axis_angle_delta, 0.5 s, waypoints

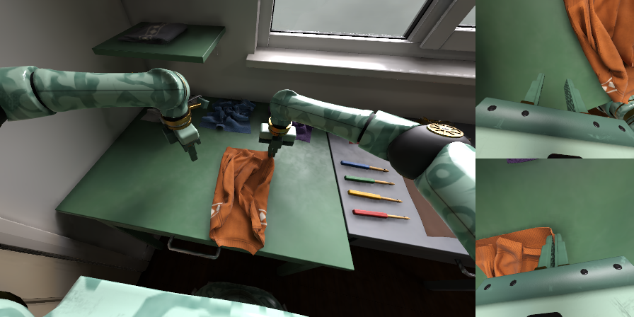R 594 -60 788, 1 1 -100, -1 -100 -1, 3. L 495 203 866, 1 -1 -100, -71 -70 0, 37. Base. Head 8 52. Camera 184 10 1266, 61 8 -79, 14 -99 0

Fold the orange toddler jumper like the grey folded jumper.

right position: 0.0 1.7 1.8; rotation: -0.88 -0.47 0.10 3.7; gripper: 0.5
left position: 0.0 0.0 0.0
base: 0.0 0.0 0.0
head: 0.0 -0.1
